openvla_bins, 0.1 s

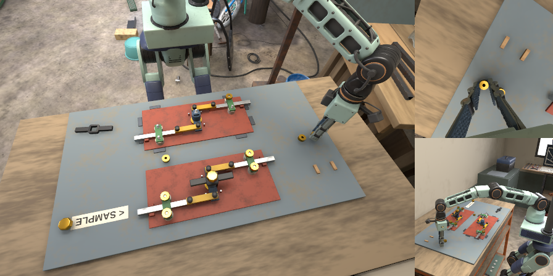R 374 -20 697, -3 52 86, -55 71 -45, 23. Base. Camera 615, 2 -52 -85

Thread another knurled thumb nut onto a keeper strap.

125 122 121 128 123 120 21 128 128 128
